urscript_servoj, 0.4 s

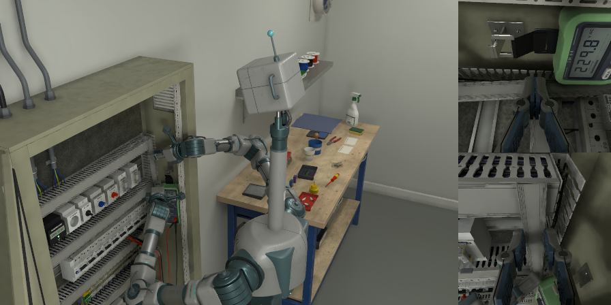R joints 119 42 -85 110 53 -83 67, 582 -173 595, 93 -6 -37, -4 -100 8, 23. L joints 65 10 -55 97 -149 35 -61, 576 -174 463, 59 -81 0, 0 0 -100, 0. Torso joints 520. Base. Camera -484 1200 1427, 42 -80 -43, -89 -47 -1
servoj([2.0751, 0.7268, -1.4850, 1.9146, 0.9322, -1.4565, 1.1609]) # right
rq_move(193) # right
servoj([1.1281, 0.1687, -0.9671, 1.6983, -2.6034, 0.6108, -1.0649]) # left
rq_move(255) # left
set_torso([0.520])
set_base([0.000, 0.000, 0.0000])

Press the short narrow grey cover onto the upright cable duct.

servoj([2.0731, 0.7240, -1.4862, 1.9104, 0.9305, -1.4542, 1.1616]) # right
rq_move(153) # right
servoj([1.1302, 0.1675, -0.9663, 1.6858, -2.6044, 0.6071, -1.0670]) # left
set_base([0.000, 0.000, 0.0003])
